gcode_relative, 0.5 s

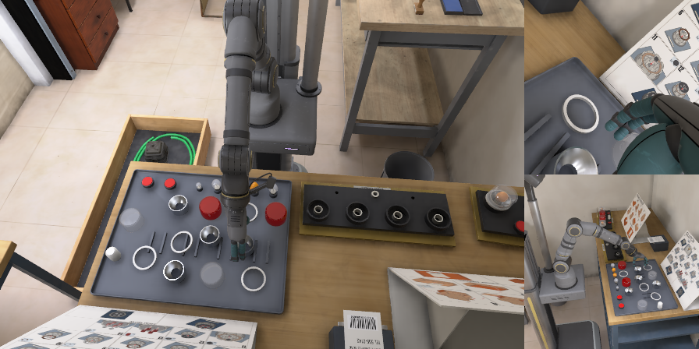R 551 9 947, 0 0 -100, 100 0 0, 60, tips 13 3 105, 20 76 106, 5 76 105. Base. Camera 871 110 1735, -55 -8 -83, -10 99 -3

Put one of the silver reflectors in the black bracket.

G91 G1 X-4.5 Y0.0 Z-20.6 A0.0 B0.0 C0.0 S58.2
M100 (middle) 0.0 -3.4 0.0
